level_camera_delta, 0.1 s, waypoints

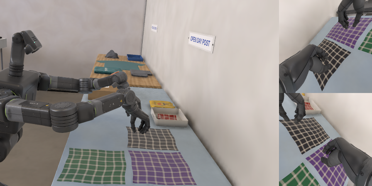R 41 532 1180, -5 99 9, 86 0 51, 16, tips 15 31 124, 21 62 126, 4 63 125, -12 62 122, -28 65 109. L 4 532 1377, -3 99 -10, -94 0 34, 16, tips 15 -31 124, 21 -62 125, 4 -63 125, -13 -63 122, -27 -65 109. Base. Camera 674, 3 28 96, 100 -10 0

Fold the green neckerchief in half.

R499499501500501499500t500499500i500500500m500501500r500500500l500499500 L499500501500499500499t500501500i500499500m500500500r500501500l500500500 B475438500
